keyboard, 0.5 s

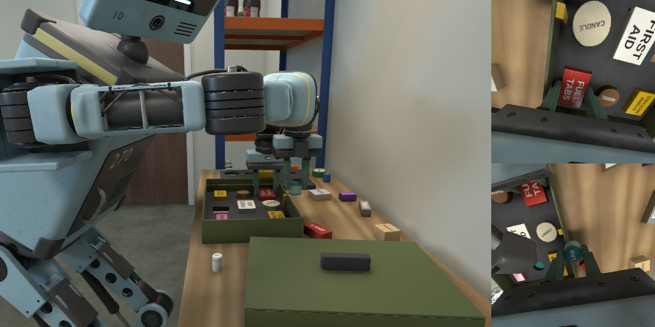R 127 247 821, 1 100 1, 99 -1 10, 31. L 61 311 947, 0 100 1, -100 0 -9, 43. Base. Camera 341, 0 23 97, 100 -1 0

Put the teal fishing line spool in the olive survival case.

R> a87 f16 s58 x2 L> x2
